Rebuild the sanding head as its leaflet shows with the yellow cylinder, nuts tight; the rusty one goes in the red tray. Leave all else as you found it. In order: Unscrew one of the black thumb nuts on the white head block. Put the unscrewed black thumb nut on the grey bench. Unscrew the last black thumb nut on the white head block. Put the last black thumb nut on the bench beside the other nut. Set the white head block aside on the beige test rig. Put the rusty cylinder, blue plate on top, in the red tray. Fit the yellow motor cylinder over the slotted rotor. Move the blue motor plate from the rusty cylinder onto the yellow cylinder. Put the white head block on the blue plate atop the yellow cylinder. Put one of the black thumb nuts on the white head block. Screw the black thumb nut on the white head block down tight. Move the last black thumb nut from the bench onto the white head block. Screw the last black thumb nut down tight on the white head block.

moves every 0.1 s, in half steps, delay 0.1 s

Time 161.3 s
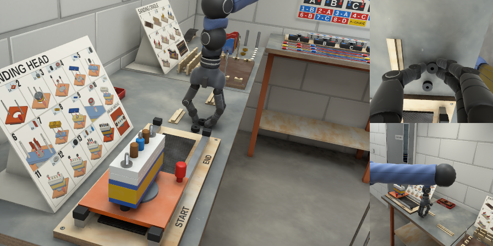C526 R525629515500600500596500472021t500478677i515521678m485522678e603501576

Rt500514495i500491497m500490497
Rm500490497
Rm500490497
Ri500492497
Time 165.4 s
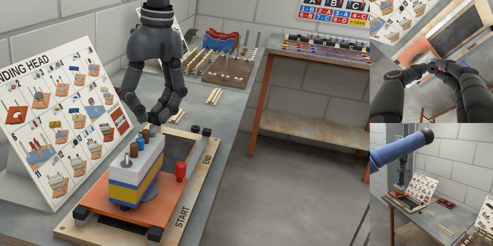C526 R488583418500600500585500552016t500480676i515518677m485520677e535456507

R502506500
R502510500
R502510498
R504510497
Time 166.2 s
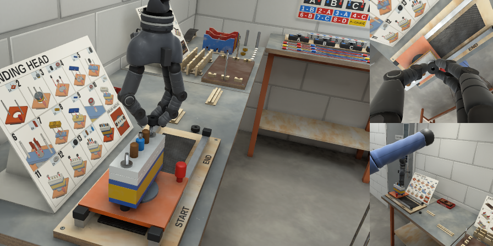C526 R488585419500600500585500552015t500482675i515519677m485520677e535457508

hold
Ri500487495
R504504497
hold
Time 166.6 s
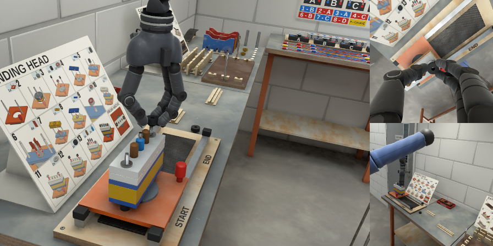C526 R488585419500600500585500552015t500482675i515519677m485520677e535457508

R502504498
hold
R501504496
R501504494
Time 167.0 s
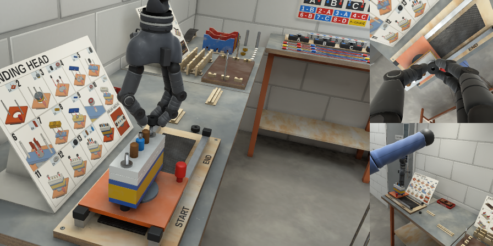C526 R488585419500600500585500552015t500482675i515518677m485520677e534457508

hold
R505498495t500513495i500490496m500488496
Rt500509496i500492497m500491497
R507496496
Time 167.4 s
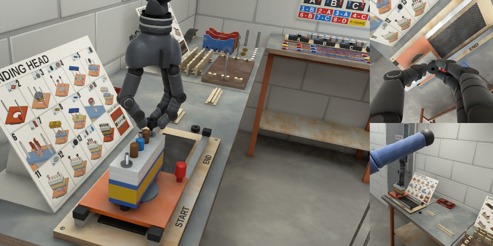C526 R488586418500600500585500552016t500481676i515518677m485520677e534458507

R506498499
R506498499t500512496m500491497
R504498501t500514495i500491497m500490496
R504498501t500516494i500490497m500488496
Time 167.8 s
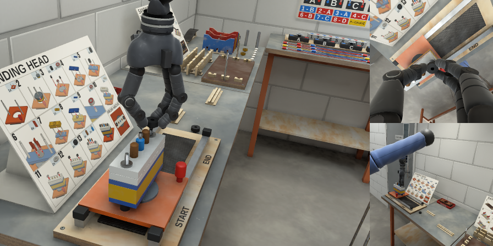C526 R488586418500600500585500552016t500480676i515518676m485519677e534458508

R502498502t500517493
R500498502
Ri500490496
R500498500
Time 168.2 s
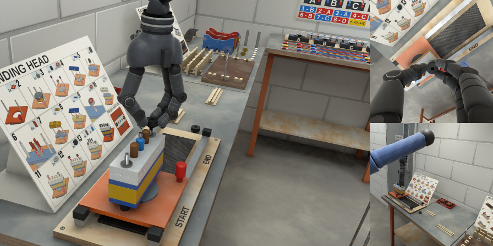C526 R488586419500600500585500553015t500480676i515517677m485519677e535458508

R498498498
hold
R502498498
R504498497
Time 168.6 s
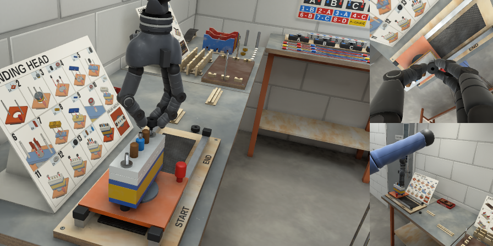C526 R488586419500600500585500552015t500481676i515518677m485519677e534458508

R504500497
R504504497t500511496i500493497m500492497
hold
hold
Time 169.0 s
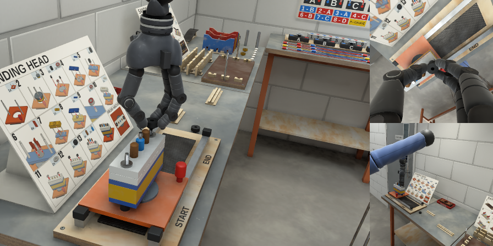C526 R488586418500600500585500552016t500480676i515518677m485519677e534458508

Rt500512496m500491497
Rt500511496i500493498m500492497
hold
R502504498
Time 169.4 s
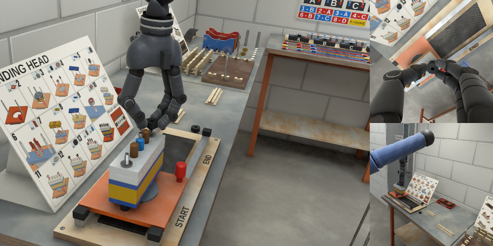C526 R488586418500600500585500552016t500480676i515518677m485519677e534458508

R502510498
R502512498e496506499
R502508498500506500500t500513495i500492497m500490496
R504504499500540500500t500515494i500490496m500489496
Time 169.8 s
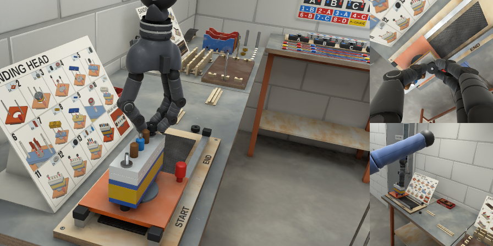C526 R488589418500600500586500551016t500480676i515518677m485519677e533459507

R502502500500574500500t500517493i500489496m500488496
R502502500500592500500i500490496e494526511
R504502499502596500500
R504500499502598500500
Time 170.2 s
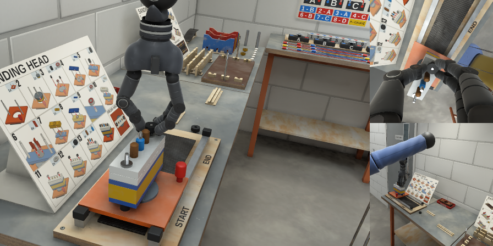C526 R488589419500600500600500494015t500480676i515517676m485519677e532463509

R504500499500592500500e497526513
R504496499500558500500
R504492499500524500500
R502492498
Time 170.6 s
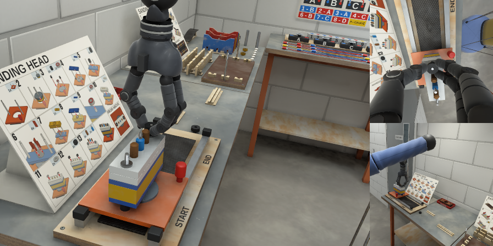C526 R488589419500600500588500452015t500480676i515517676m485519677e532466511

hold
R504492497
hold
Rt500513495i500492497m500491497
Rt500504498i500497499m500497499
Rt500499500i500501500m500501500
Rt500498500i500502500m500502500
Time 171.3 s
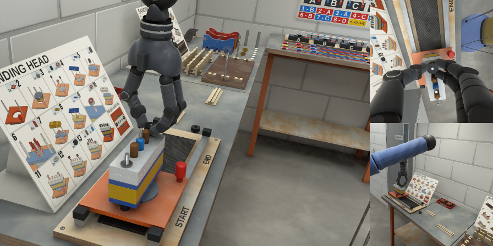C526 R488588419500600500588500452018t500479676i515518677m485520677e532466511

Rt500498500i500504500m500503500
Rt500497500i500504500m500504500
Rt500494500i500506501m500506500
Ri500505501
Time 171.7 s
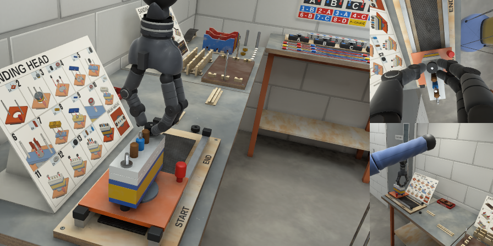C526 R488588419500600500588500452026t500475676i515523677m485524678e532466511

Ri500504501
R502498498
R502498498500494500500
R504502501500464500500i500501500
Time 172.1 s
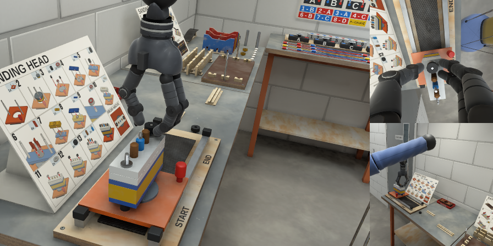C526 R488588419500600500589500454033t500471676i515526678m485527678e532466511

R506506507500436500500
R510504520500448500500e513494516
R512500530
R496498529
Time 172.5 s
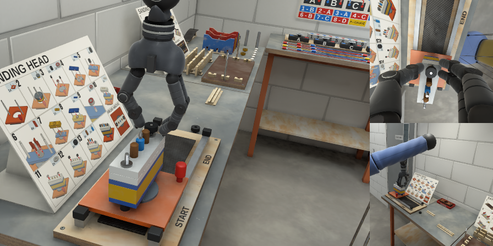C526 R490589423500600500599500484033t500471676i515527678m485527678e535464514

R477498519
R479498498
R492498479
R498496470m500496500
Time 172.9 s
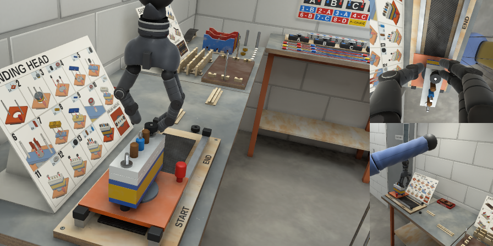C526 R487589425501600500599499484036t500471676i515527678m485532678e534465514

R495496468500500502500
R492498471m500493499
R492498473m500491499
R496498472m500490498
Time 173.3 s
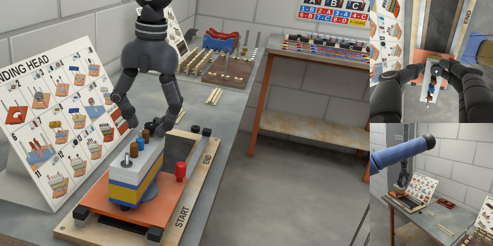C526 R486589419500600500599500484036t500471676i515528678m485531679e532465509

R500498471m500491498e488500480
R498498470e488498480
R493498469i500494499m500502500
R488498470i500492499m500503501
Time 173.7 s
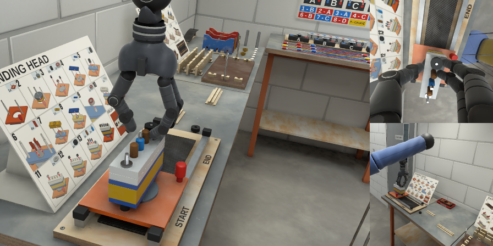C526 R485589414500600500599500484035t500471676i515533679m485525678e529464505

R487498476i500491498m500503500
R510498488i500490498m500502500
R537498500i500489498m500501500
R545496511
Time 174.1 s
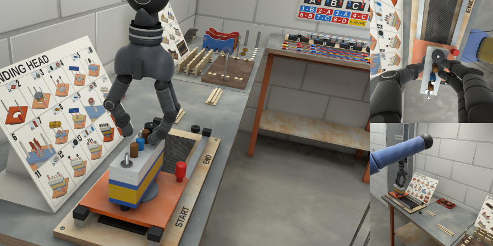C526 R487589412500600500599500484033t500471676i515525678m485528678e529465504

R540496516i500499500
R522498518i500503500
R506498517i500505501
R502500520
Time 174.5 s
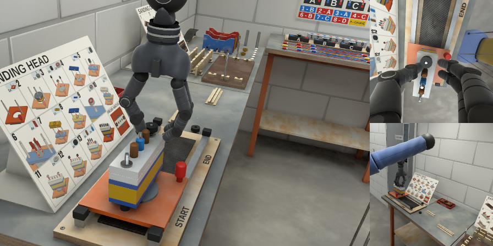C526 R491589415499600500599500484036t500468677i515525677m485528678e531465509

R505500522t500504499e512498516
R510500520
R514498518t500506499
R516498517t500507499
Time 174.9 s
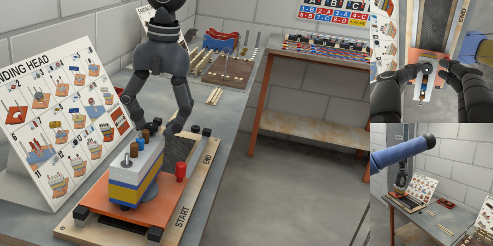C526 R492589420500600500599500484039t500466677i515527678m485528678e534464512

R515498515t500509498
R500498518t500510498
R480498521
R465498518
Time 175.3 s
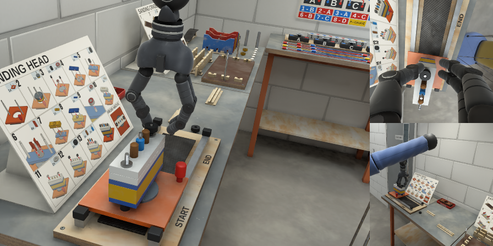C526 R492589424500600500599500484030t500475676i515527678m485528678e536465516

R463498510t500498500
R478498494t500496501
R495498478t500496501
R500498471
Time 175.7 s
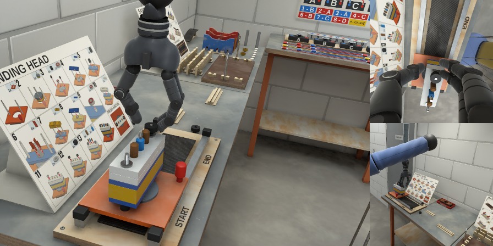C526 R487589425500600500599500484035t500472676i515527678m485532679e534465514

R496498470m500494499
R492498471t500499500m500493499e487498478
R492498471m500492498
R496498472m500491498
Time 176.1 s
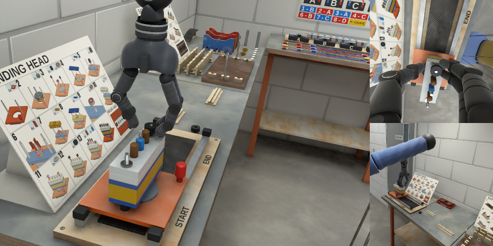C526 R486589419500600500599500484036t500471677i515529678m485531679e532465509

R500498471m500491498
R498498470i500496499m500495499
R494498471i500494499m500501501
R488498472i500492498m500503501
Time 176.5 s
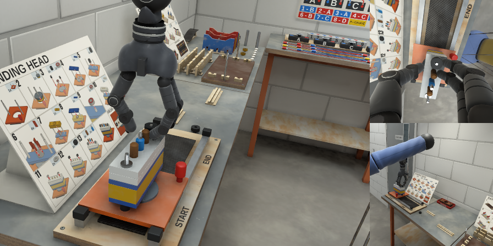C526 R485589414500600500599500484036t500471677i515534679m485525678e529465505

R488498474i500490498
R509498486i500489498m500502500
R535498501i500489498m500501500
R546496513i500492498
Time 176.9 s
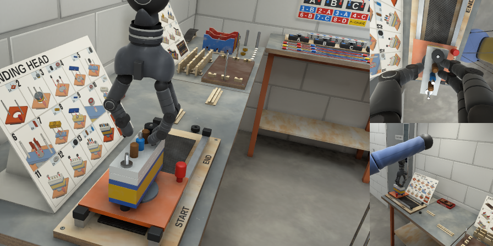C526 R486589412500600500599500483033t500471677i515525678m485527678e529465504

R540496516i500498499
R522498518i500503501e512498520
R506498517i500505501
R502500518
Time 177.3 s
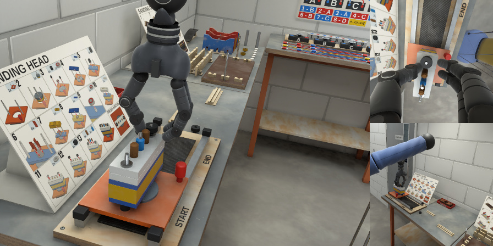C526 R491589416499600500599500484036t500468677i515525678m485528678e531464509

R506500519t500504500
R510498520t500505499
R512498520t500506499i500501500
R516500517t500508498
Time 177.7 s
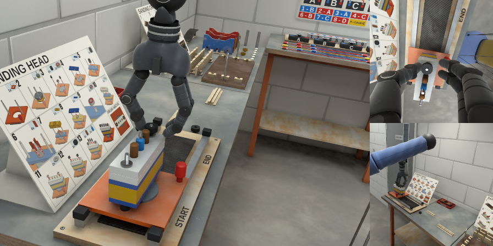C526 R492589420500600500599500484038t500467678i515527678m485528678e534464513

R517498515
R501498516t500509498
R483498518t500508498
R482498512
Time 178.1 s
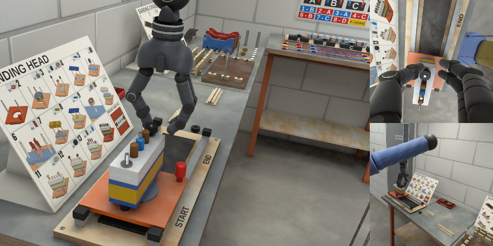C526 R492589424500600500599500484030t500475676i515527678m485528678e536465516

Rt500498500
R500498500t500496501
Rt500496501
hold
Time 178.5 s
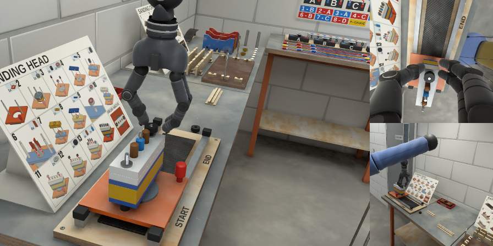C526 R491589425500600500599500484033t500472676i515527678m485528678e536465516

hold
R484498501
R470498504e496500493
R478498494
R494496479
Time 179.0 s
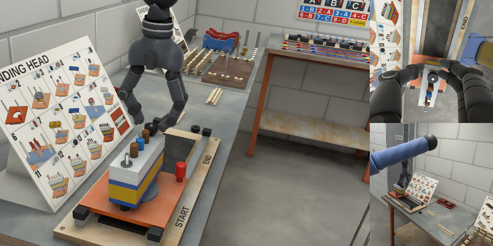C526 R487589426500600500599500484035t500471676i515527678m485530679e535465514

R498496470
R495496468m500494499
R492498471
R492498473m500491498
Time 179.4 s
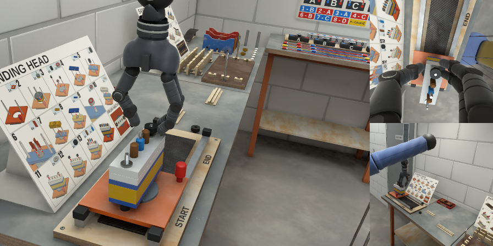C526 R486589421500600500599500484036t500471676i515527678m485533679e532465510

R497498474m500490498
R500496471m500491498
R500498469i500496500m500494498
R495498468i500494499m500501500
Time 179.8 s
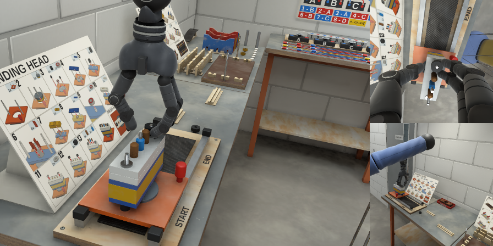C526 R485589417500600500599500484035t500471676i515533679m485524677e530465506

R488498470i500492499m500503501
R486496474i500491498
R510496488i500489498m500502500
R537496500i500489498m500501500e509496514
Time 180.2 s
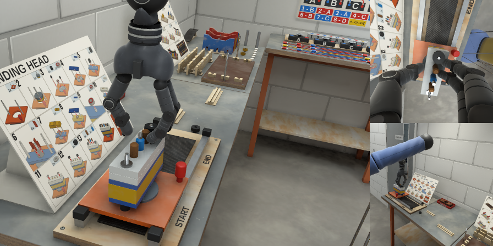C526 R484589411500600500599500484035t500471676i515531679m485527678e528466503

R546496513i500492498e515496521
R538498516i500499500e516498525
R522500518i500504501e513502524
R506498517i500505501e508506519
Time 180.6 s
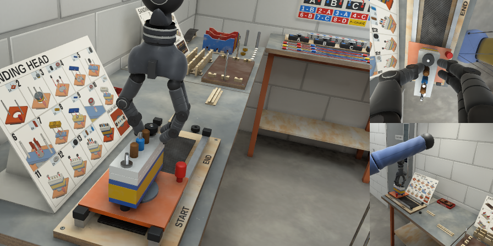C526 R491589414499600500599501484032t500470677i515523677m485527678e531464508

R502498520
R504498520t500504499
R510498520i500501500
R514498518t500506499
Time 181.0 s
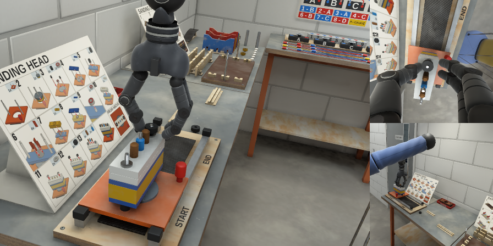C526 R491589418500600500599500484037t500467677i515527678m485527678e533464512

R518498517
R515498515t500508498
R500498518t500509498
R480498521t500508498
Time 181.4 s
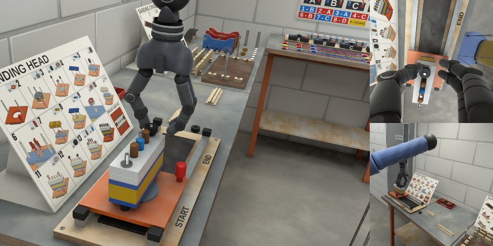C526 R493589423500600500599500483035t500469677i515527678m485527678e535465515

R465498518t500504499
R463498510t500498501
R478498494t500496501e493500487
R494498479
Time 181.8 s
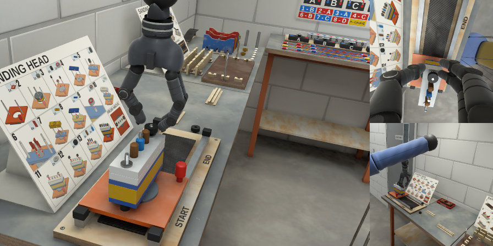C526 R487589426500600500599500484032t500474676i515527678m485530679e535465515

R500498469
R495498468m500495499
R492498471m500493499
R492498473m500492498
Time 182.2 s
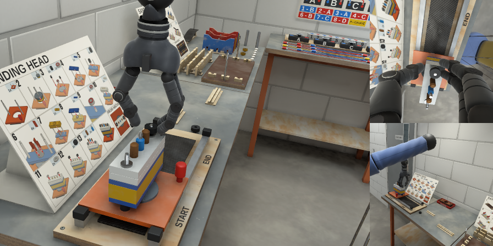C526 R486589421500600500599500484036t500471676i515527678m485533679e532465510

R497498474m500491498
R500498471m500491498
R498498470
R493498469i500494499m500501500
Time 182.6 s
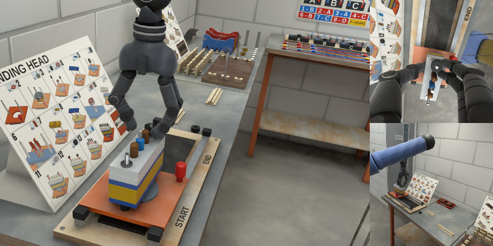C526 R486589417500600500599500484034t500471676i515533679m485524677e530466506

R488498470i500492499m500503501
R486496474i500491498
R510496488i500489498m500502501e499496496
R537496500i500489498m500501500
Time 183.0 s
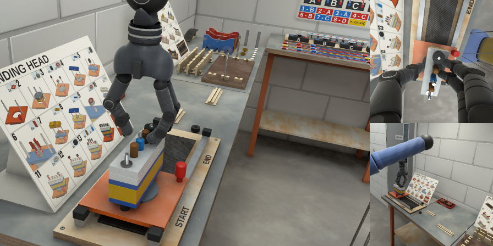C526 R483589411501600500599500484035t500471676i515532679m485527678e528465503

R545496511i500492498
R540498516i500498499
R522498518i500503501
R506498517i500505501
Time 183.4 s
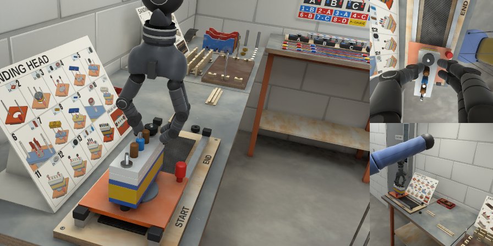C526 R491589414499600500599501484033t500470677i515523677m485527678e531465508

R502500520
R506500519t500504499
R510498520
R512498518t500506499
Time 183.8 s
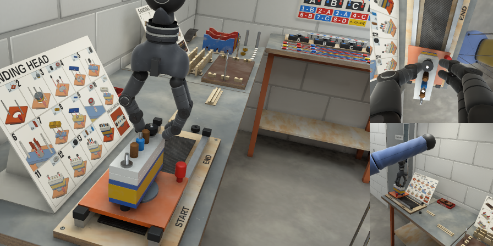C526 R491589418500600500599500484038t500467677i515527678m485527678e533465512

R518498517
R517498515t500508498
R500498518t500509498e509500512
R481498518t500509498
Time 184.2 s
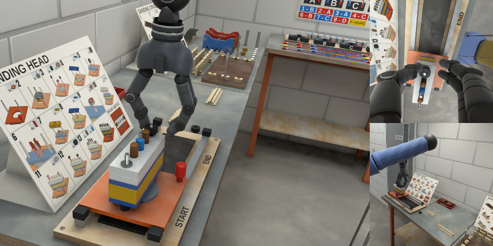C526 R494589423500600500599500483035t500469677i515527678m485528678e535465515

R482498512t500503499
Rt500497501
hold
hold
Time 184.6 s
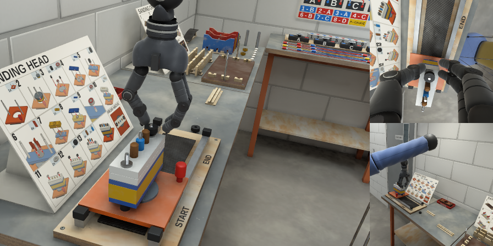C526 R491590425500600500599500484031t500474676i515527678m485528678e536465516

Rt500498500
hold
hold
hold
R484496501
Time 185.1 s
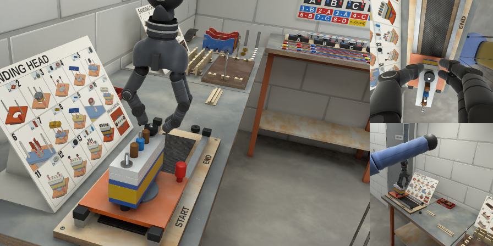C526 R491589425500600500599500484034t500471676i515527678m485528678e536465516

R470496504
R478498494
R494498481
R498498472
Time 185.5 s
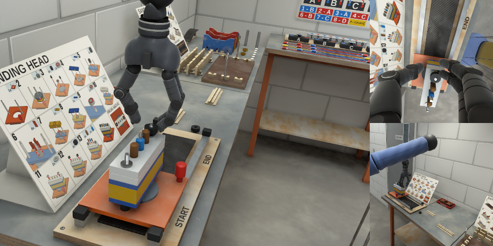C526 R487589425500600500599500484036t500471676i515527678m485531679e534465514

R495498468m500494499
R492498471m500492499
R492498473m500491498
R497498474m500490498
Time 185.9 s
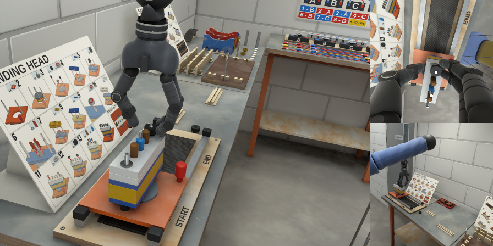C526 R486589420500600500599500484036t500471676i515527678m485532679e531466510

R500498471i500499500m500491498e490498482
R500498469m500494499
R495498468i500494499m500501500
R488498470i500492499m500502501
